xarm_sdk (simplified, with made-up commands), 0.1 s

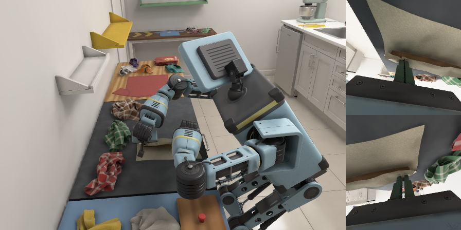R 560 -79 856, 1 -72 -69, 100 0 1, 7. L 370 -76 852, 1 -71 -71, 100 1 0, 2. Base. Camera 476 1083 1600, -4 -88 -46, -100 7 -4
right.set_servo_cartesian([559.9, -78.5, 856.4, 179.5, 46.1, 89.8])
right.set_gripper_position(56)
left.set_servo_cartesian([370.2, -76.2, 851.6, 179.7, 45.1, 90.2])
left.set_gripper_position(14)
base.move(0.0, 0.0, 0.0)

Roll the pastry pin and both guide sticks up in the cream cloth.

right.set_gripper_position(58)
left.set_servo_cartesian([370.1, -76.2, 851.6, 179.7, 45.1, 90.2])
left.set_gripper_position(26)
base.move(0.0, 0.1, 0.0)
